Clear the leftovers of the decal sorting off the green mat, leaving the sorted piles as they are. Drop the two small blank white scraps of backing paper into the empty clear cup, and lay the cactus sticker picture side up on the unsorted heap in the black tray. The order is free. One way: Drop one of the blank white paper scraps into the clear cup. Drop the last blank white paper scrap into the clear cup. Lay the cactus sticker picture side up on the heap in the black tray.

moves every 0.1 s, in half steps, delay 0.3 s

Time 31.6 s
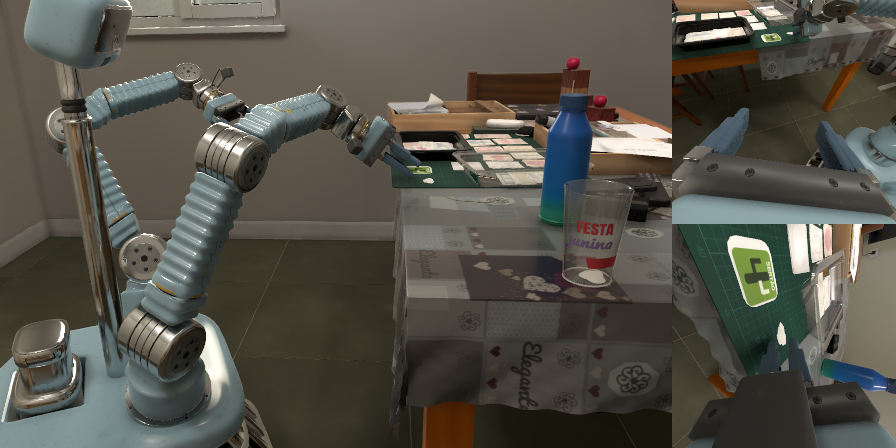C520 R543578556582558494557418496016e455555491 L446568612577553463451511414094e340558586

R519508497
R506512498
R501512497
R496506498
R490500499
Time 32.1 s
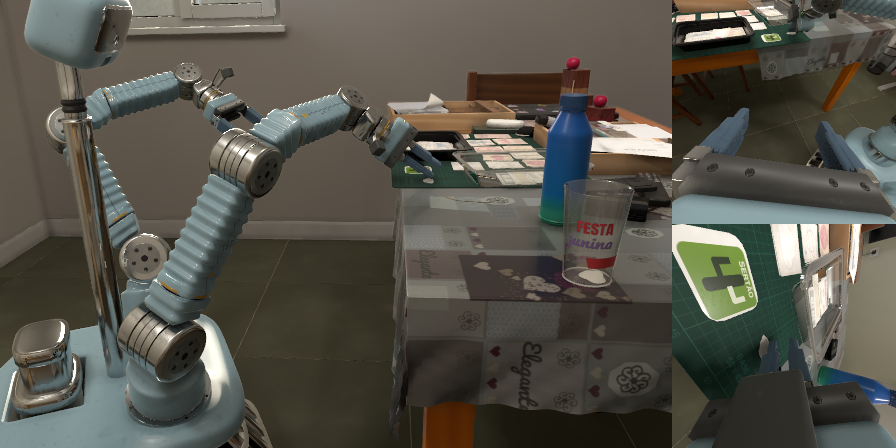C520 R551580556582557494557418496016e459558494 L446568612577553463451511414094e340558586

R486500500
R481500500
R481500500
R481500500
R481500500
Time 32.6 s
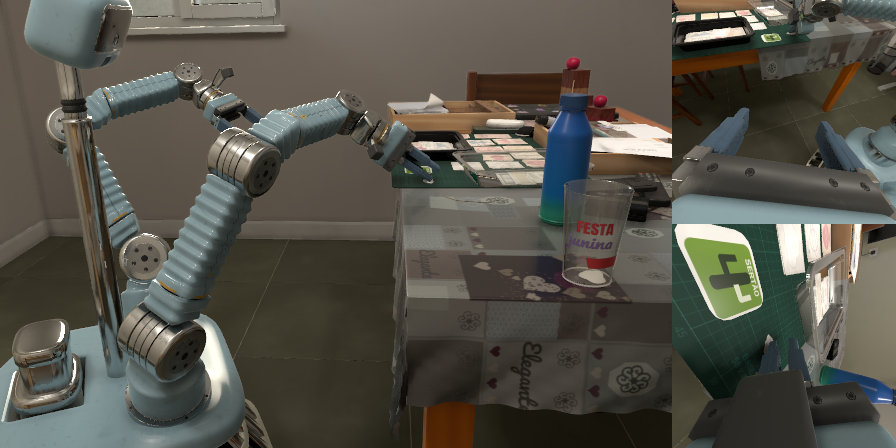C520 R550581556582557494557418496015e459557493 L446568612577553463451511414094e340558586

R481500500
R487500502
hold
hold
R498492501
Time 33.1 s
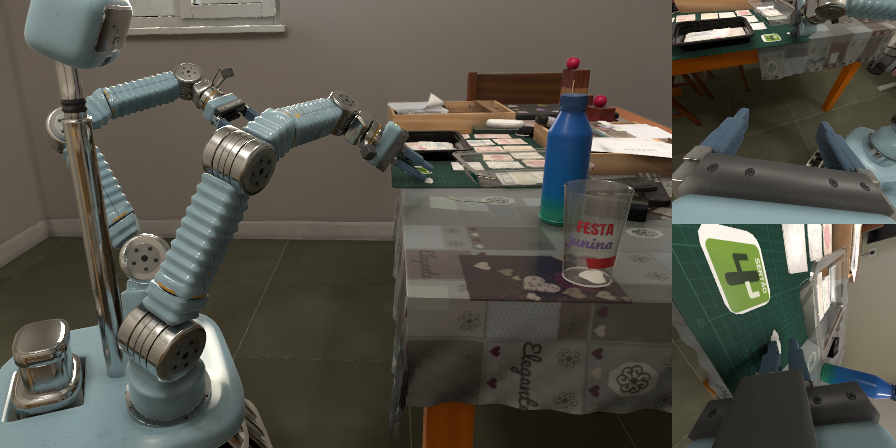C520 R547581556582557494556418496015e457556491 L446568612577553463451511414094e340558586

R500484500
R502484499
hold
hold
hold
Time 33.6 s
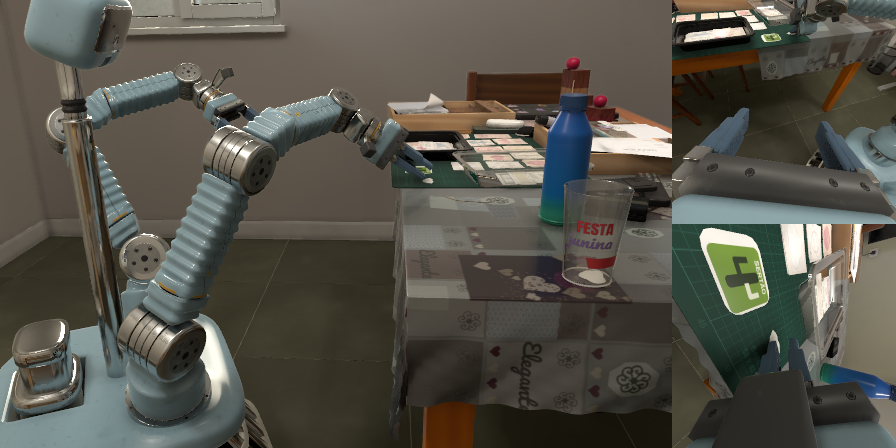C520 R547579556582557494557418496016e457556492 L446568612577553463451511414094e340558586

hold
hold
R499496496
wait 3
L499496498
R499490498e505494497 L499488498e500492500
R499476498e505480497 L499474498e500478500
R501458497e503464498 L499458498e500462500
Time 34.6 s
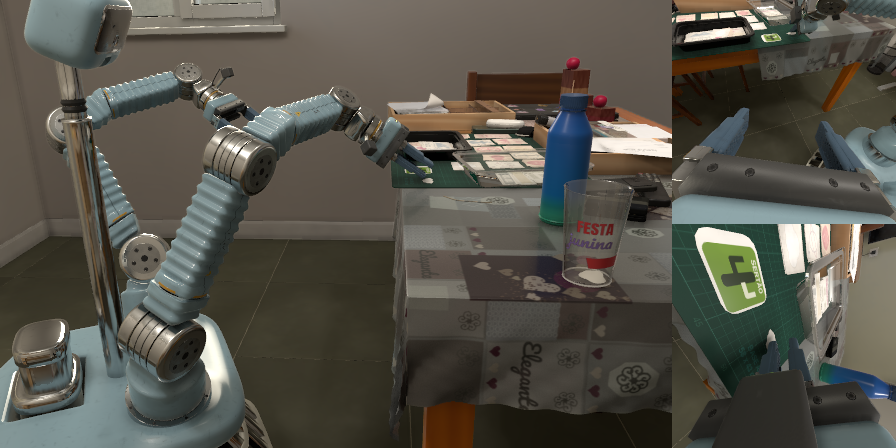C520 R547579556582557494557418496016e457556492 L446568612577553463451511414094e340558586

R499446498e501456502 L499448498e503454501
R499440498e499454503 L499440498e503452501
R499446498e499454503 L498446497e503454501
R501448497e500454500 L498448497e500454500
R501450497e500454500 L501452497e500454500
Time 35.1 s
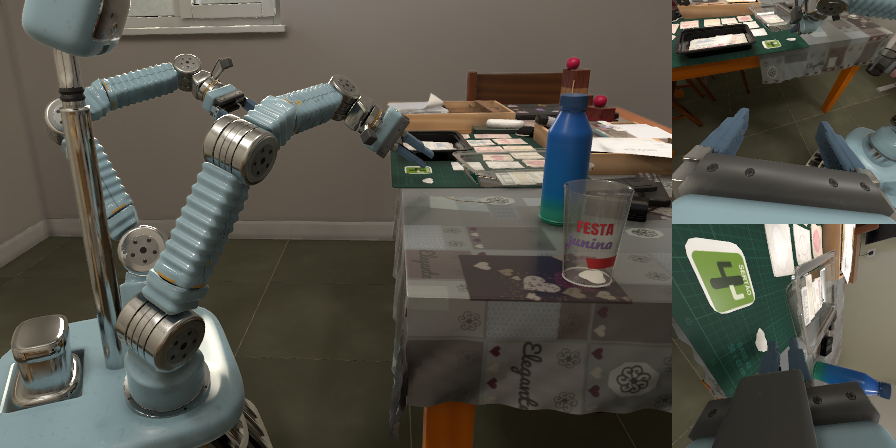C520 R547570556582557494557418496016e458548492 L446559612577553463451511414094e341550586

R499452498e500454500 L501452497e501454502
R499452498e500454500 L499450498e503454501
R499452498e500456500 L499452498e500454500
R498460497e501454497 L499460498e499456498
R499476498e501464497 L501476497e497466499
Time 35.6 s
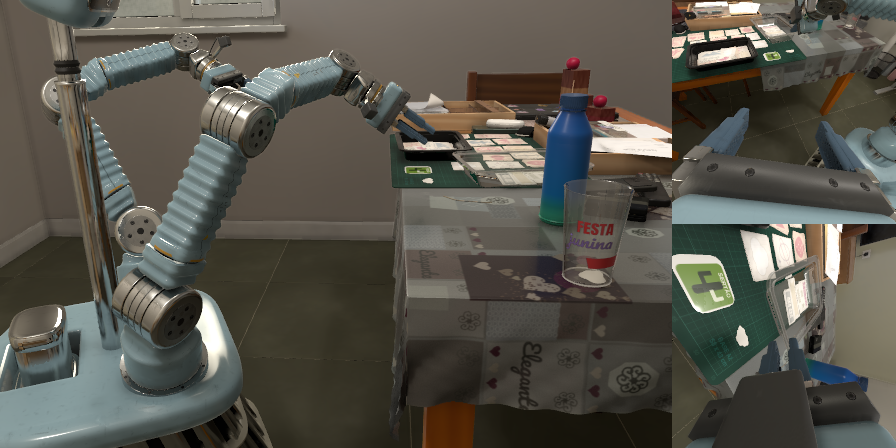C520 R547558556582557494557418496016e458536492 L446547612577553463451511414094e341538586

hold
R499496498
hold
hold
L498496497
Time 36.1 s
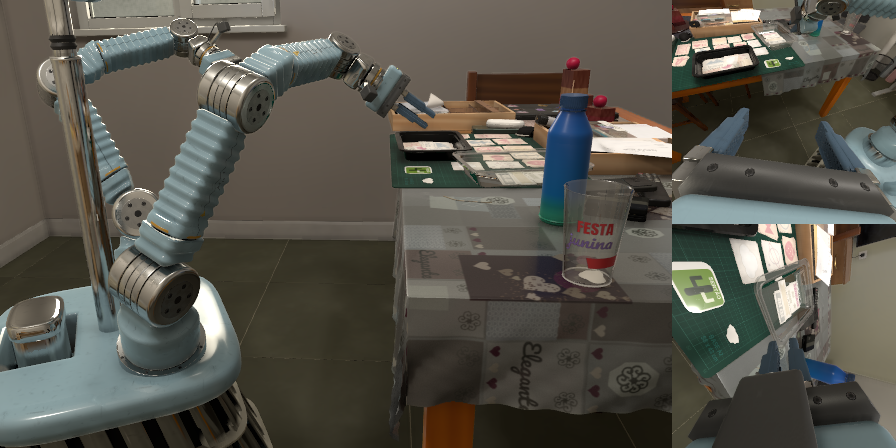C520 R547552556582557494557418496016e458529492 L446541612577553463451511414094e340531586

R501498497
R501504497501500504500
R503514498500500512500 L499496498
R508526497502500521500
R512538497504500528500
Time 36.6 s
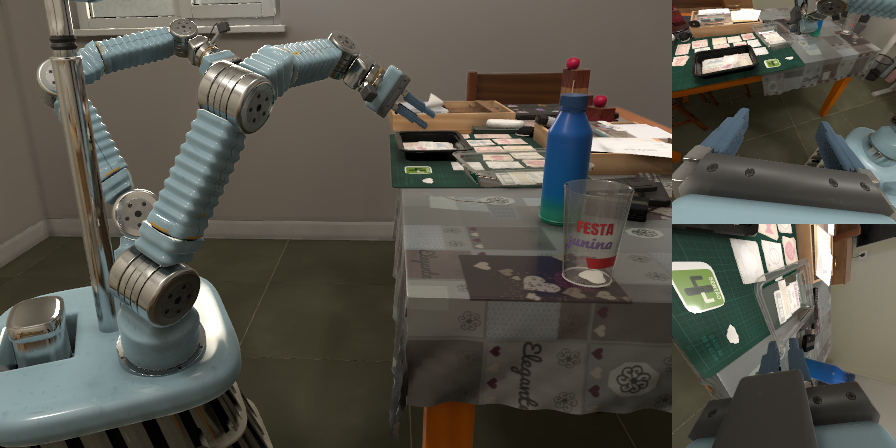C520 R547552556581558494558419496016e458529492 L446541612577553463451511414094e340531586

R515546497503500534500
R515550497504498536500
R517552496503498537500
R517552496504500538500
R515552497504500538500
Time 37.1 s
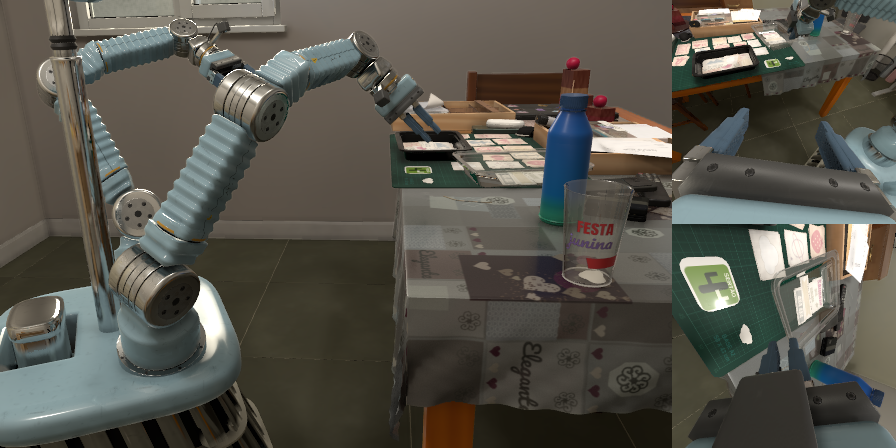C520 R550563556565576496576435495016e465535496 L446541612577553463451511414094e340531586

R515550497504500536500
R512544497503500529500
R511538498501500523500
R506530498501500516500
R502524496
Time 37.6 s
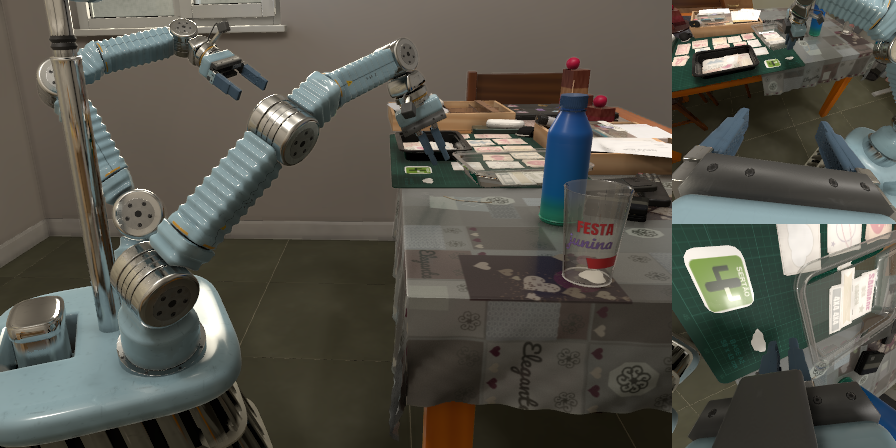C520 R554575556540591498591460494016e475545503 L446541612577553463451511414094e340531586

R499520496
R498516497500500500500
R494510499
R490502499
R486500500
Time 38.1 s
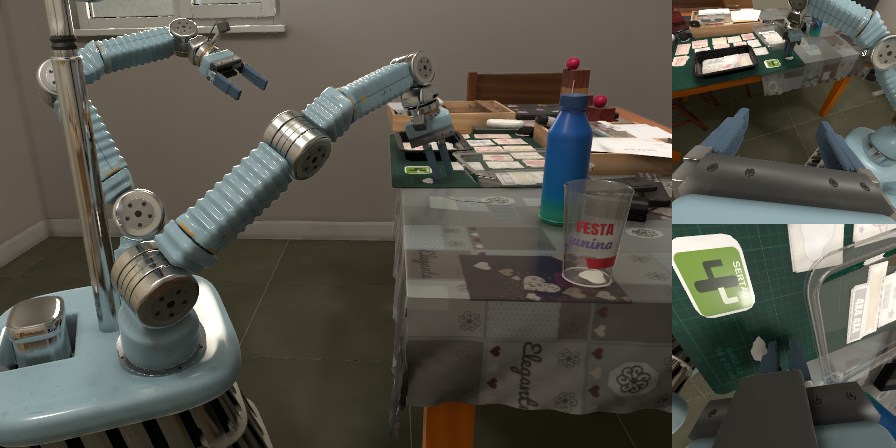C520 R555582556531595498595469494016e480553507 L446541612577553463451511414094e340531586

R481500500
R481500500
R486500500
R487500499
R487500499
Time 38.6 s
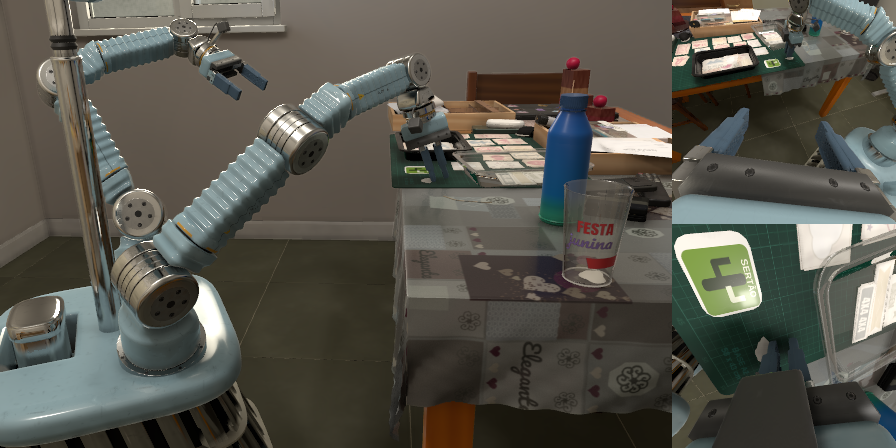C520 R553583556532595498595468494016e479550504 L446541612577553463451511414094e340531586

R490500499
hold
hold
R488502500
R482502502
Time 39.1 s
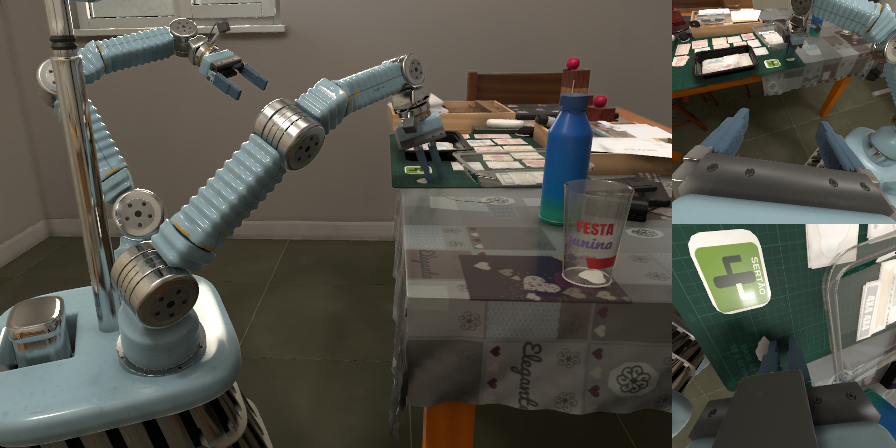C520 R551583556532595498595468494015e477547502 L446541612577553463451511414094e340531586

R478502503499500503500
R478502503
R477502501
R475502502
R477502501
R478502503
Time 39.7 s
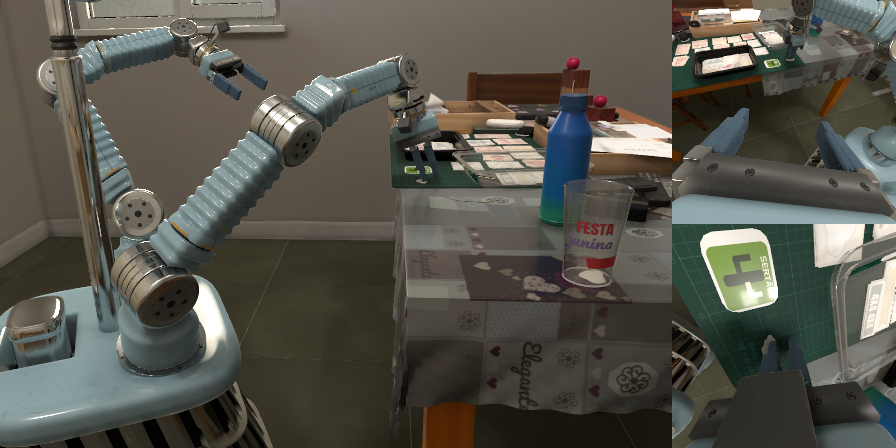C520 R547583556532595498595468494015e475544500 L446541612577553463451511414094e340531586

R478502503
R479500502
R477500501
R477500501
R478500500
